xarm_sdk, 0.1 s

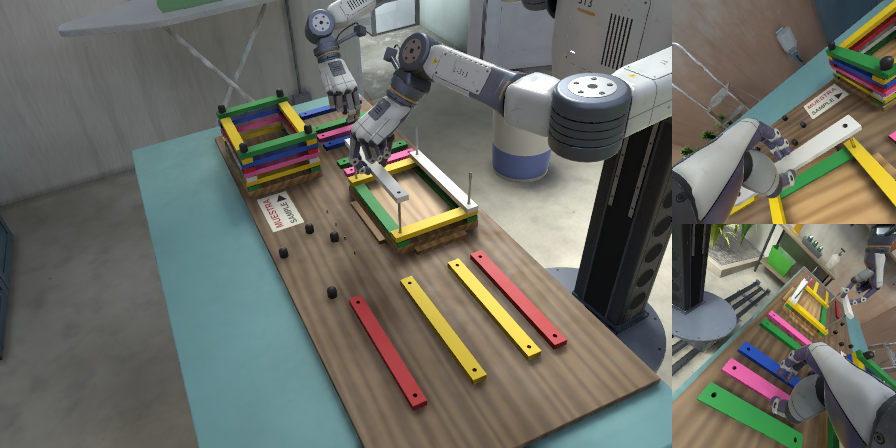R 425 -479 65, 0 0 -100, 10 100 0, 29, tips 15 25 124, 23 69 125, 6 69 125, -10 41 66, -21 39 60. L 557 -120 153, -1 -2 -100, -99 10 0, 19, tips 14 -29 124, 23 -63 125, 6 -63 125, -10 -42 56, -22 -41 51. Base. Camera 999 694 756, -31 -72 -63, -88 46 -10
right.set_servo_cartesian([425.2, -478.7, 64.9, -179.9, 0.1, 174.5])
right.set_gripper_position(260)
right.move_thumb(15.1, 24.7, 124.5)
right.move_index(23.4, 69.3, 125.0)
right.move_middle(5.9, 68.9, 125.2)
right.move_ring(-9.9, 40.5, 66.3)
right.move_little(-21.5, 39.2, 59.7)
left.set_servo_cartesian([557.2, -120.1, 152.9, 179.8, -0.9, -95.8])
left.set_gripper_position(166)
left.move_thumb(14.4, -29.3, 124.1)
left.move_index(23.3, -63.0, 125.1)
left.move_middle(5.9, -63.1, 124.8)
left.move_ring(-10.2, -41.8, 56.1)
left.move_little(-21.6, -41.0, 51.4)
base.move(0.0, 0.0, 0.0)

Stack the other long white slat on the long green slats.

right.set_servo_cartesian([425.1, -478.9, 64.9, -179.9, 0.1, 174.5])
right.set_gripper_position(262)
right.move_thumb(15.3, 24.5, 124.5)
right.move_middle(5.9, 69.1, 125.3)
right.move_ring(-9.9, 40.6, 66.5)
right.move_little(-21.3, 39.2, 59.8)
left.set_servo_cartesian([557.0, -121.1, 128.9, 179.9, -0.9, -95.8])
left.set_gripper_position(37)
left.move_thumb(17.0, -47.6, 118.4)
left.move_index(22.6, -52.8, 122.3)
left.move_middle(5.5, -54.2, 121.2)
left.move_ring(-10.0, -41.7, 56.4)
left.move_little(-21.2, -41.0, 51.4)
base.move(0.0, 0.2, 0.0)
